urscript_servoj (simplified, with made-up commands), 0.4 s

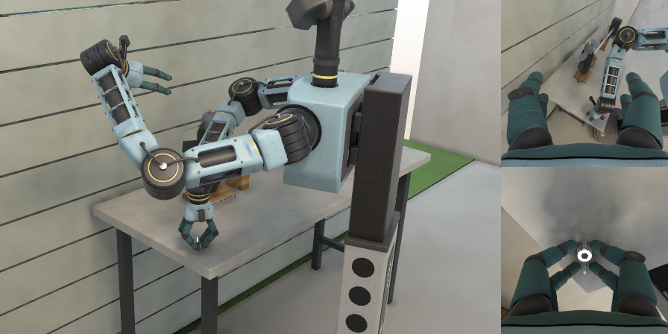R joints 81 3 -118 87 -99 61 51, 376 37 21, 0 0 -100, -80 -61 0, 16, tips 19 -17 129, 19 15 128, -19 15 128, -19 -14 128. L joints 69 40 -30 90 -66 89 -117, 500 113 488, 4 -87 -48, -98 -12 14, 112, tips 19 66 131, 19 -66 131, -19 -66 131, -19 66 131. Torso joints 701. Base. Camera -289 1457 905, 32 -87 -38, -93 -35 4
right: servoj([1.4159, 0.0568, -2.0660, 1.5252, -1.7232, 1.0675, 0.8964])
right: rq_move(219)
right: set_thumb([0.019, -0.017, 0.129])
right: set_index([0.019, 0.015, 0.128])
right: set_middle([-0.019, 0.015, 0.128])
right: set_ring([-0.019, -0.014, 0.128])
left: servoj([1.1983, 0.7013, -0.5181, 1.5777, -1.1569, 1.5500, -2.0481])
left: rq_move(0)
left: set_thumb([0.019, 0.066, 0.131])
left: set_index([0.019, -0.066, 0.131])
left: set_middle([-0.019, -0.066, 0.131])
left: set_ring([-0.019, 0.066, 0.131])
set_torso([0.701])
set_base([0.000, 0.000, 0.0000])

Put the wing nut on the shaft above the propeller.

right: servoj([1.4159, 0.0570, -2.0667, 1.5256, -1.7244, 1.0663, 0.8975])
right: rq_move(191)
right: set_thumb([0.019, -0.020, 0.131])
right: set_index([0.019, 0.020, 0.131])
right: set_middle([-0.019, 0.020, 0.131])
right: set_ring([-0.019, -0.020, 0.131])
set_base([0.000, 0.000, -0.0002])
